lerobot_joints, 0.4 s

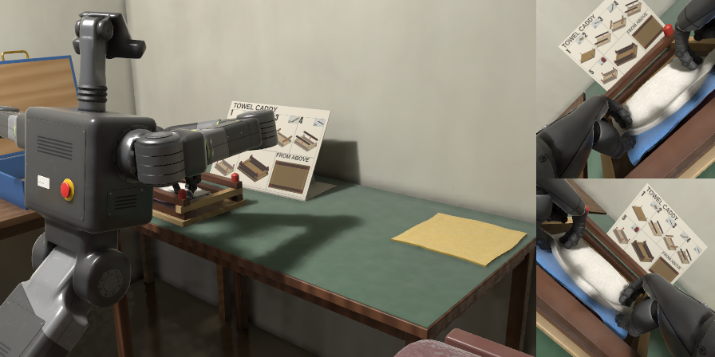R joints 100 0 -99 116 -134 97 -70, 398 104 828, 12 1 -99, 99 10 12, 20, tips 15 29 125, 24 64 125, 7 64 126, -10 41 64, -22 39 59. L joints 91 87 -92 136 51 -50 48, 422 291 824, 10 -3 -99, -96 24 -11, 20, tips 15 -29 124, 24 -64 125, 6 -64 125, -10 -41 64, -22 -39 59. Torso joints 182. Base. Camera -670 -1135 1349, 73 62 -29, 64 -77 -3
{"right_j1.pos": 100.3, "right_j2.pos": 0.0, "right_j3.pos": -98.8, "right_j4.pos": 115.8, "right_j5.pos": -134.3, "right_j6.pos": 97.5, "right_j7.pos": -69.7, "right_grip.pos": 21, "right_thumb_x.pos": 14.9, "right_thumb_y.pos": 29.0, "right_thumb_z.pos": 124.5, "right_index_x.pos": 23.6, "right_index_y.pos": 64.1, "right_index_z.pos": 125.1, "right_middle_x.pos": 6.6, "right_middle_y.pos": 64.1, "right_middle_z.pos": 125.7, "right_ring_x.pos": -10.3, "right_ring_y.pos": 40.6, "right_ring_z.pos": 64.1, "right_little_x.pos": -21.5, "right_little_y.pos": 39.0, "right_little_z.pos": 59.4, "left_j1.pos": 90.7, "left_j2.pos": 87.0, "left_j3.pos": -91.6, "left_j4.pos": 136.0, "left_j5.pos": 51.3, "left_j6.pos": -50.2, "left_j7.pos": 48.4, "left_grip.pos": 21, "left_thumb_x.pos": 14.9, "left_thumb_y.pos": -28.6, "left_thumb_z.pos": 124.5, "left_index_x.pos": 23.9, "left_index_y.pos": -64.0, "left_index_z.pos": 125.3, "left_middle_x.pos": 6.5, "left_middle_y.pos": -63.9, "left_middle_z.pos": 124.9, "left_ring_x.pos": -9.8, "left_ring_y.pos": -40.5, "left_ring_z.pos": 64.3, "left_little_x.pos": -21.7, "left_little_y.pos": -39.3, "left_little_z.pos": 59.4, "t1.pos": 181.7, "forward.pos": 0.0, "left.pos": 0.0, "turn_left.pos": 0.0}

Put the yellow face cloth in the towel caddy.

{"right_j1.pos": 100.3, "right_j2.pos": 0.0, "right_j3.pos": -98.8, "right_j4.pos": 115.8, "right_j5.pos": -134.3, "right_j6.pos": 97.5, "right_j7.pos": -69.7, "right_grip.pos": 28, "right_thumb_x.pos": 14.8, "right_thumb_y.pos": 25.3, "right_thumb_z.pos": 124.7, "right_index_x.pos": 23.6, "right_index_y.pos": 67.1, "right_index_z.pos": 125.1, "right_middle_x.pos": 6.6, "right_middle_y.pos": 67.3, "right_middle_z.pos": 125.6, "right_ring_x.pos": -10.2, "right_ring_y.pos": 40.6, "right_ring_z.pos": 66.2, "right_little_x.pos": -20.8, "right_little_y.pos": 38.8, "right_little_z.pos": 59.5, "left_j1.pos": 90.7, "left_j2.pos": 87.0, "left_j3.pos": -91.6, "left_j4.pos": 136.0, "left_j5.pos": 51.3, "left_j6.pos": -50.2, "left_j7.pos": 48.4, "left_grip.pos": 29, "left_thumb_x.pos": 14.9, "left_thumb_y.pos": -24.5, "left_thumb_z.pos": 123.9, "left_index_x.pos": 23.9, "left_index_y.pos": -69.0, "left_index_z.pos": 125.2, "left_middle_x.pos": 6.5, "left_middle_y.pos": -69.0, "left_middle_z.pos": 124.8, "left_ring_x.pos": -9.8, "left_ring_y.pos": -40.6, "left_ring_z.pos": 65.1, "left_little_x.pos": -21.5, "left_little_y.pos": -39.4, "left_little_z.pos": 59.9, "t1.pos": 181.7, "forward.pos": 0.0, "left.pos": 0.1, "turn_left.pos": 0.0}
